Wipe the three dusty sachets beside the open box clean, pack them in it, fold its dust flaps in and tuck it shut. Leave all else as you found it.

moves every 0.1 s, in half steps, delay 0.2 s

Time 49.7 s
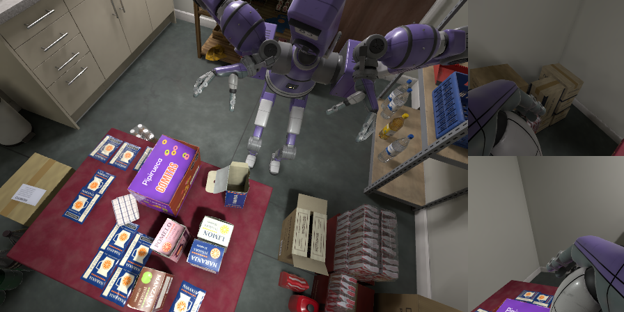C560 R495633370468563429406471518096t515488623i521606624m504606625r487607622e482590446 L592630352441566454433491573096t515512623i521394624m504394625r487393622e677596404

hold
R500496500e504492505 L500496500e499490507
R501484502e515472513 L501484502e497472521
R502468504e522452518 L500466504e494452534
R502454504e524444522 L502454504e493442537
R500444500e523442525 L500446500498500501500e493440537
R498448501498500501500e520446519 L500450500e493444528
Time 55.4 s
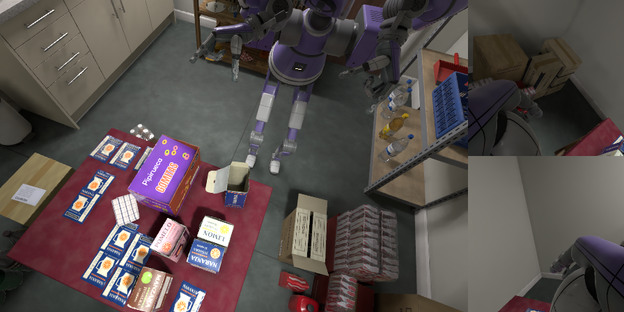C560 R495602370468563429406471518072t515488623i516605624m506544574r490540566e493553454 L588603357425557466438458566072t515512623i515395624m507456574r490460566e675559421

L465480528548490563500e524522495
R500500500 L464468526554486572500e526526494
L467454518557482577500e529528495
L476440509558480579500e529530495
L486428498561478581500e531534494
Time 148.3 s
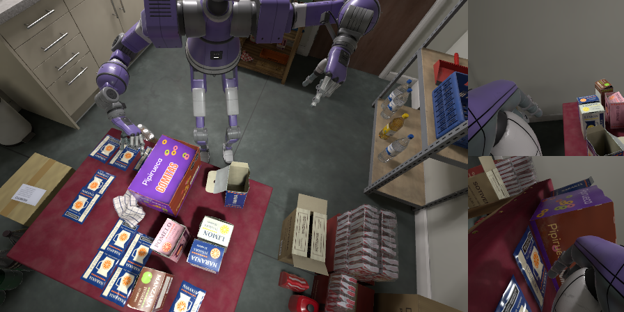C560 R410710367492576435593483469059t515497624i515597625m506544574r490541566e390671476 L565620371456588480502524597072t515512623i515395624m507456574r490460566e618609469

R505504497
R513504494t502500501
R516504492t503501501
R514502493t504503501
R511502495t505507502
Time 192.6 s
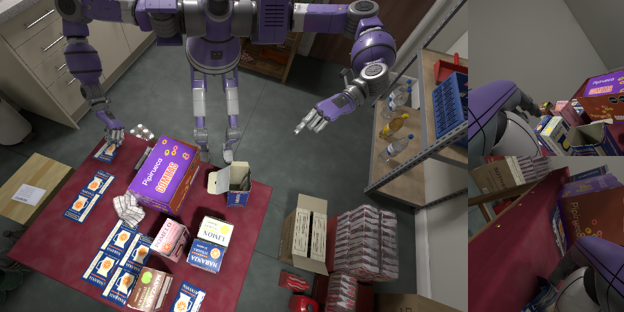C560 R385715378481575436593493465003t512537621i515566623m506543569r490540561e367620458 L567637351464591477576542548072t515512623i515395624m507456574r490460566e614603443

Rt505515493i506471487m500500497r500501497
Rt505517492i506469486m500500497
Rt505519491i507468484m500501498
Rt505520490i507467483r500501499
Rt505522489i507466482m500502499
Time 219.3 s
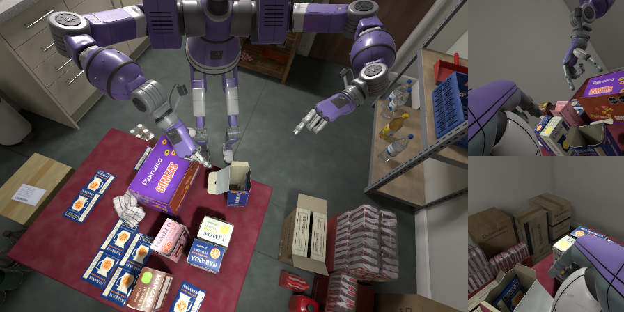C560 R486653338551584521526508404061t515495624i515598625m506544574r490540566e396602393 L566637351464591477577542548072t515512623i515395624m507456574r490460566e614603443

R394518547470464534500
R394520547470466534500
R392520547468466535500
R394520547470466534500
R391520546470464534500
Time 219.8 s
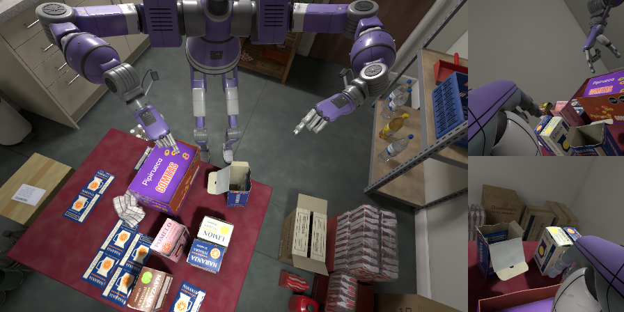C560 R458658349519598505554494416061t515495624i515598625m506544574r490540566e378607412 L566637351464591477577542548072t515512623i515395624m507456574r490460566e614603443

R394522547470466534500
R396528546468466535500
R399536544470466534500e482564611
R405548541470466534500
R414562539470468534500
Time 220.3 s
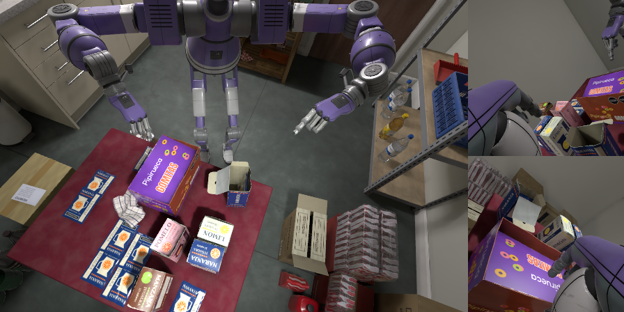C560 R429664360491597477579493440061t515495624i515598625m506544574r490540566e367622439 L566637351464591477577542548072t515512623i515395624m507456574r490460566e614603443

R437586530471468532500
R455612522473470531500
R478624510477474526500
R492624506480478523500
R502578504488488512500e498500492
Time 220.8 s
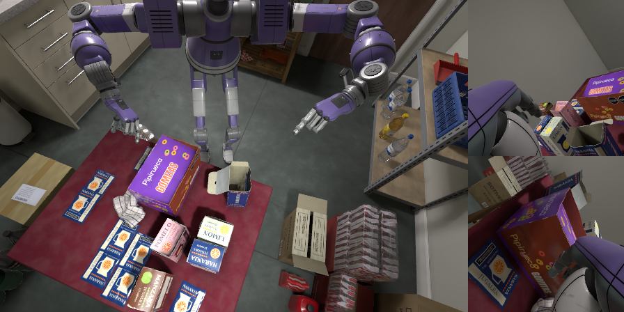C560 R411685367475582449593506464061t515495624i515598625m506544574r490540566e368634464 L566637351464591477577542548072t515512623i515395624m507456574r490460566e614603443

R503528501495496504500e498496492
hold
R500500500
hold
hold
hold
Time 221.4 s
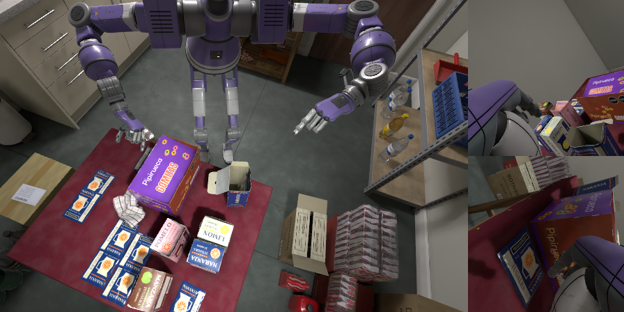C560 R411699368473576441595511471061t515495624i515598625m506544574r490540566e368634463 L566637350464591477577542548072t515512623i515395624m507456574r490460566e614603443

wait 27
R504528494
R507554488
R509558487
R506552490
R505540496
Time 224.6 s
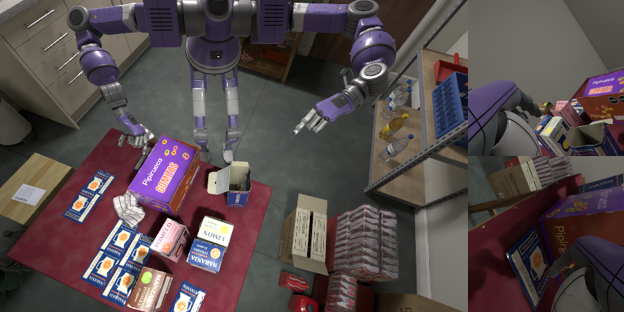C560 R412706366473576441595511471061t515495624i515598625m506544574r490540566e368635460 L566637351464591477577542548072t515512623i515395624m507456574r490460566e614603443

R500532500
R487516504
R471506509
R461504512
R460504513501500502500
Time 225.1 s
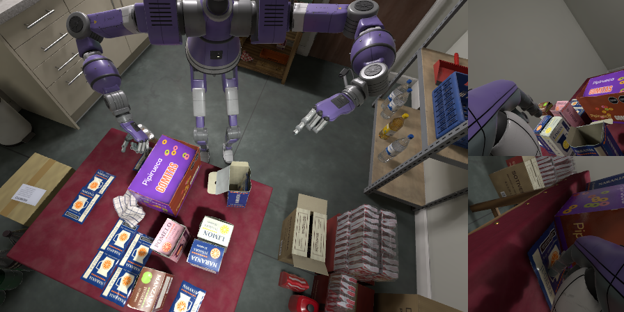C560 R411713365474576441595511471062t515495624i514601624m506544574r490540566e368637455 L566637351464591477577542548072t515512623i515395624m507456574r490460566e614603443

R459502515i502495502
R460502515i502494502
R463502511i502493502e496470497
R469502508i502492502e496474495
R473500509t500499500i503493502
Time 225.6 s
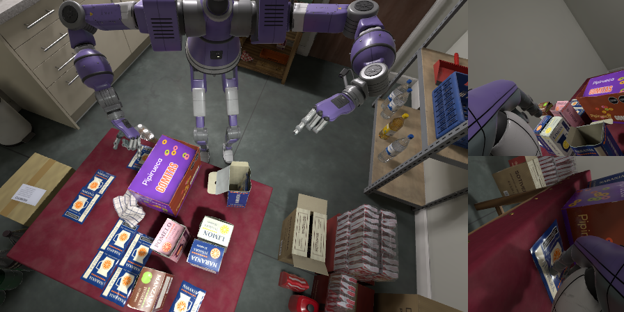C560 R402713369474576440595510471063t515495624i514602624m506544574r490540566e367628455 L566637351464591477577542548072t515512623i515395624m507456574r490460566e614603443

R489488505500500500500
R510474502501500497500i503494502
R535466503498500492500
R554466510495500485500i499502500e505520533
R564470514493500481500i498504499e507530537
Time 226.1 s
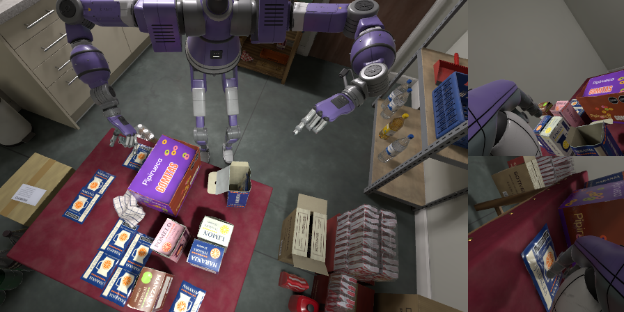C560 R400710370475576441595509471060t515494624i517595627m506544574r490540566e367624457 L566637350464591477577542548072t515512623i515395624m507456574r490460566e614603443

R561474511494500483500i498504499e509540538
R541482507497498488500e508530525
Re503508505
R504500500
R502500499500500500500
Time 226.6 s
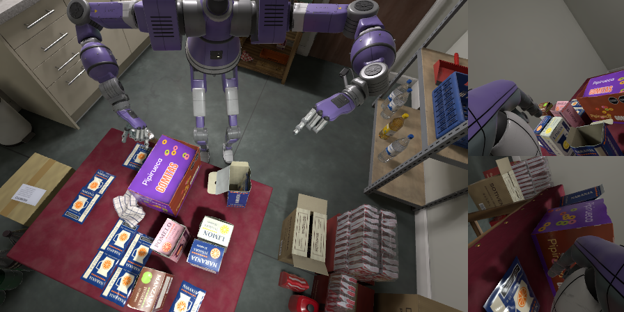C560 R413703372485576437596496471062t515494624i515599626m506544574r490540566e368631466 L566637351464591477577542548072t515512623i515395624m507456574r490460566e614603443

hold
R500500500
hold
hold
hold
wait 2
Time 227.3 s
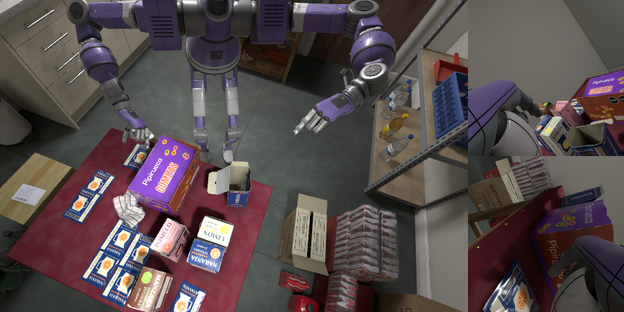C560 R414704372485576437596496471062t515494624i515599626m506544574r490540566e368631466 L566637351464591477577542548072t515512623i515395624m507456574r490460566e614603443

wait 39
R513528496
R523556493500498500500
R520556495
R511544499
R504528500
R502520499
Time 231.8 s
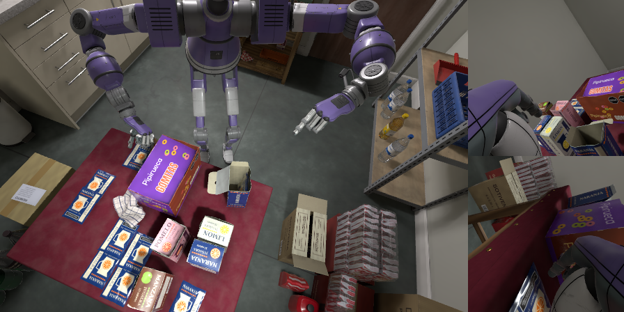C560 R417713371485576437596496472062t515494624i515599626m506544574r490540566e369638462 L566637350464591477577542549072t515512623i515395624m507456574r490460566e614603443

R498520501
R497520499t506505501i500499500
R497520499t507507501i501496500
hold
Rt508509502i502494501
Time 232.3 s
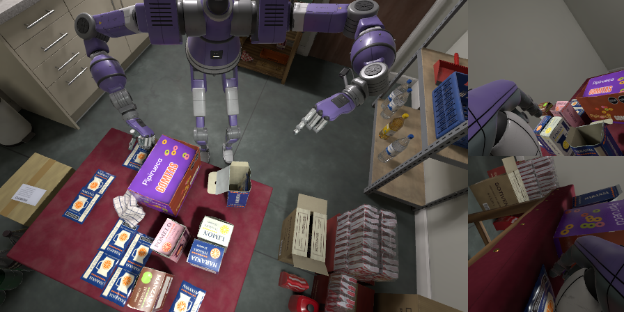C560 R418716371485576436596496472065t507492623i513600625m506544574r490540566e370642462 L566637351464591477577542548072t515512623i515395624m507456574r490460566e614603443

Ri503492501
R497516499
Ri503491502
Ri502490502
hold
Rt509502502
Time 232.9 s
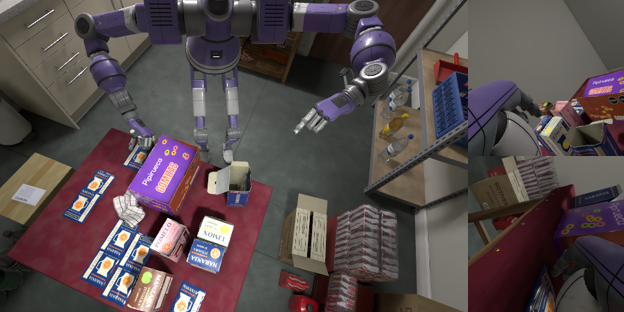C560 R418716371485575436596496472063t506494623i512600624m506544574r490540566e370642462 L566637351464591477577542548072t515512623i515395624m507456574r490460566e614603443

Ri503490502
hold
Rt509502502
Ri503496502
Rt509518503i503481502m500500499r500500499
Rt510534503i505466500m500500497r500500497
Rt510547499i506453495
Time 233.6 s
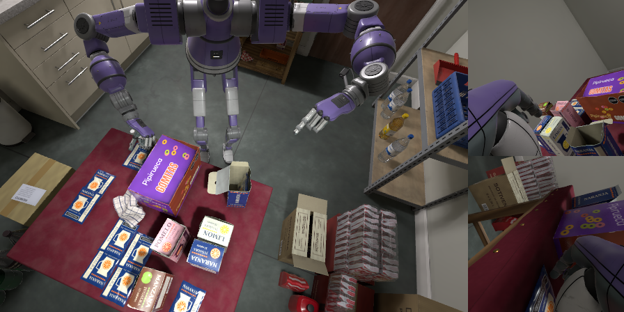C560 R418716371485575436596495472063t505493623i512598624m506544574r490540566e370642462 L566637351464591477577542548072t515512623i515395624m507456574r490460566e614603443

Rt510542497m500500497r500500497
Rt510535494i506463492m500500497r500500497
Rt510536484i508456482m500500497
Rm500500497r500500497
Rt506520489i507465484m500500497r500501497
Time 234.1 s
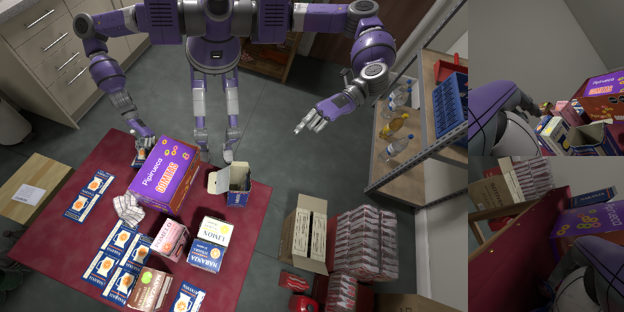C560 R419715370487575435596493473008t510533623i514570625m506544570r490540562e370641461 L566637351464591477577542548072t515512623i515395624m507456574r490460566e614603443

Rt505517492m500500497
Ri506470486m500500497r500501497
Rt505519491i506469485r500501498
Rt505520490i507468484m500501498
Rt505522489i507467482r500501499
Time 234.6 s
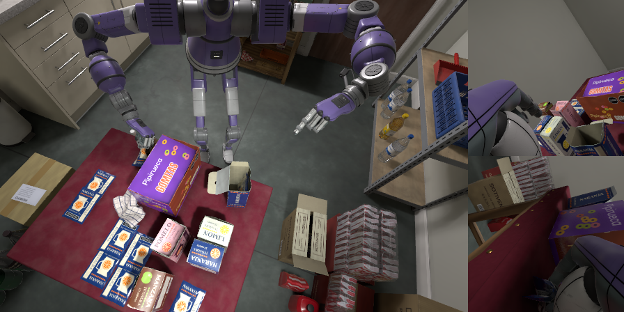C560 R419715370487575435596493473000t514544619i516558623m507544565r490541558e370641461 L566637351464591477577542548072t515512623i515395624m507456574r490460566e614603443

Ri507466482
Rt505523488
hold
Rt505524488i507465481
hold
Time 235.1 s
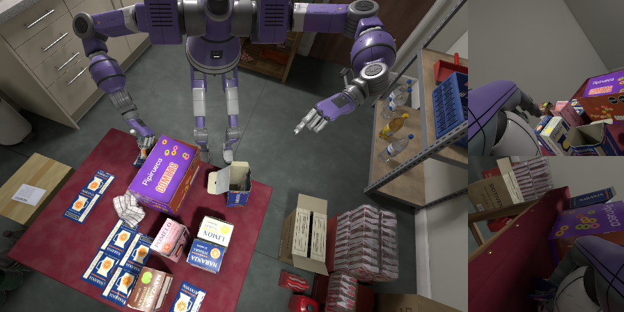C560 R419715370487575435596493473000t514543620i516557624m507545563r490543556e370641461 L566637351464591477577542548072t515512623i515395624m507456574r490460566e614603443

Rt506525487i508465480
Rt506526486i508464479
hold
hold
hold
hold
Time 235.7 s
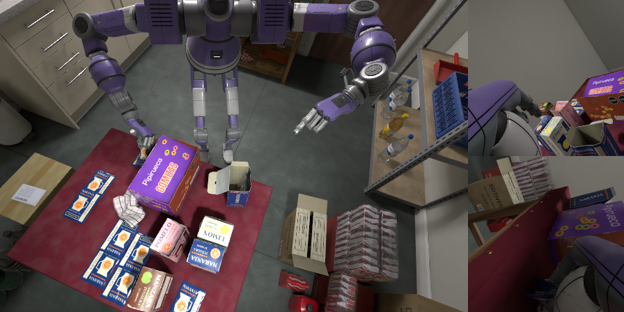C560 R419714370487575435596493473000t514543621i516557625m507545563r490543556e370641461 L566637351464591477577542548072t515512623i515395624m507456574r490460566e614603443

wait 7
R487516506
R486506507t505521490i507468484
R487494506506500504500t504517493i505472487
R491480504t504515494i505475489
R496450500i504477490
R500424500t502508498i502484494r500501500
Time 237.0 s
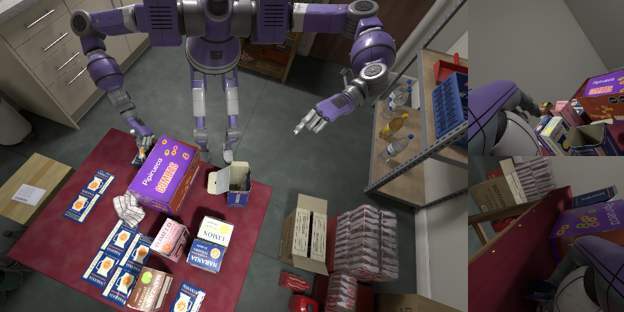C560 R417714371486576437596495473000t514541621i517555625m507545563r490543556e369639461 L566637350464591477577542548072t515512623i515395624m507456574r490460566e614603443

R500400500t502505499i502487496e499468536
R500384500t502508498i502486495e505482547
R500376500t503510497i503484494e506490546
R502374499t503512496i503483493e507498532
R506372495501502497500t503513495i503481492e503496510
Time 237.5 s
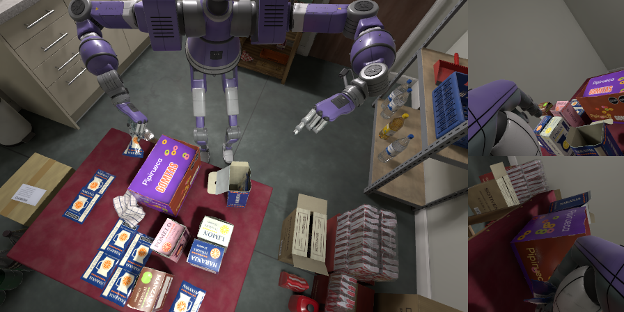C560 R417690371486577437596496473000t514540623i516554626m507545563r490544556e369631468 L566637351464591477577542548072t515512623i515395624m507456574r490460566e614603443

R517376490505506493500e495498485
R539384479512514483500e488488443
R560400467517520474500i496483492
R580428459522526467500i495485493
R589450455525530464500t501511496i493488494
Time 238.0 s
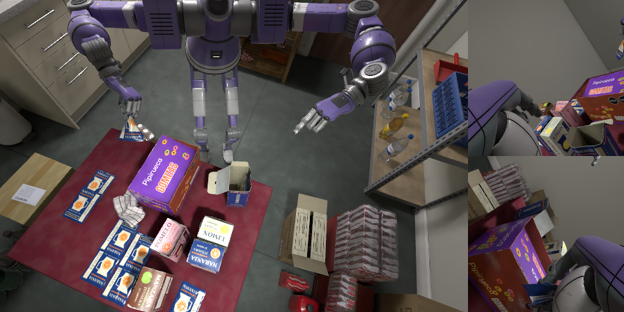C560 R423658369488581443593490466000t516540623i525552625m507545563r490544556e368630467 L566637351464591477577542548072t515512623i515395624m507456574r490460566e614603443

R595472452527532463500t503508498i492492497
R593486453526532461500t505510497i497488494
R591496454524532462500t508511497i501484493
R593498453526532461500t508512497
R591500454526530461500e537470402
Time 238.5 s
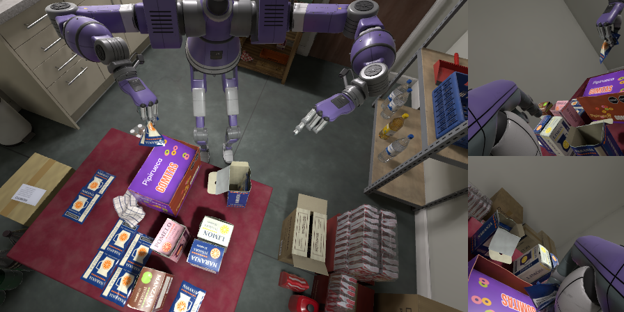C560 R447649358504593464574473438000t508541622i518552625m507545562r490544556e368619438 L566637350464591477577542548072t515512623i515395624m507456574r490460566e614603443

R591502454526532461500t508512496e544482406
R591504454526532461500i501483493
R593502453526532461500
R591502454526532461500
R591504454527532460500
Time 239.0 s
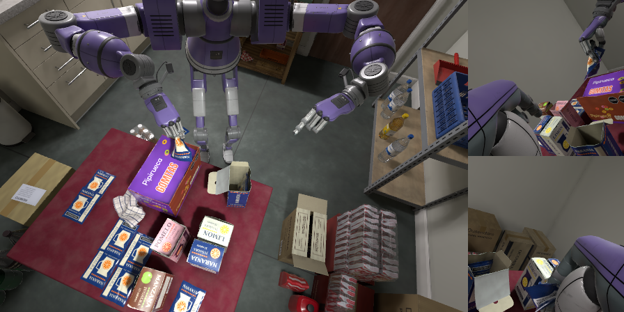C560 R472649346528594482544471415000t507542622i516552625m507545562r490544556e378612411 L566637350464591477577542548072t515512623i515395624m507456574r490460566e614603443

R589504455526532461500e566502430
R589506455526532461500e570498438
R587506456526532461500e572496443
R588510458527532463500e577506448
R587518458525532464500e579510451
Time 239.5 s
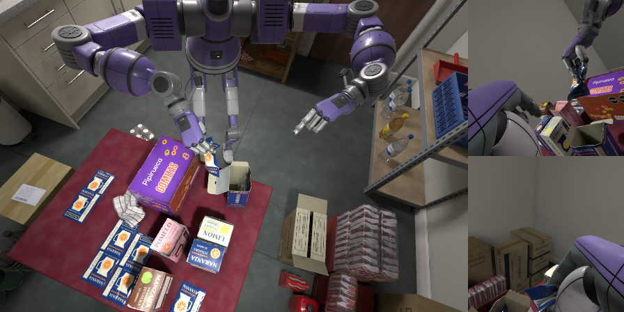C560 R497649335556582492509484402000t507541622i517552625m507545562r490544556e395610392 L566637350464591477577542549072t515512623i515395624m507456574r490460566e614603443

R578524463522528467500
R546522476513518481500
R515508490505508491500
Rt509510497i502485494
Rt509505499i501491496
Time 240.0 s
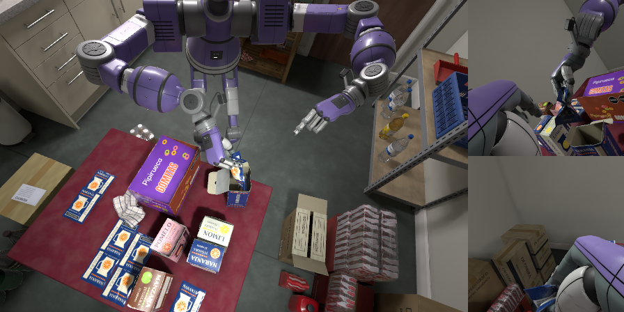C560 R516652326573567491486503401000t507541622i517552625m507545562r490544556e413613381 L566637350464591477577542548072t515512623i515395624m507456574r490460566e614603443

R497502499t509503500i502492497
Rt509504500m500500501r500499500
hold
hold
Ri500492497r500500501
